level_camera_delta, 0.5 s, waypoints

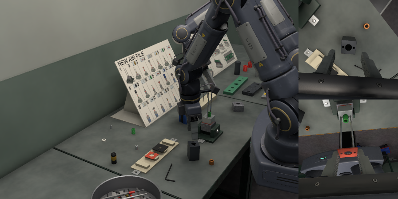R 222 512 1259, 48 82 -32, 56 0 83, 37. L 140 613 1095, 9 100 1, 12 0 -99, 53. Base. Camera 721, -1 41 91, 100 2 0

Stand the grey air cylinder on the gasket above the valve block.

R499511499500499500497 L503538501
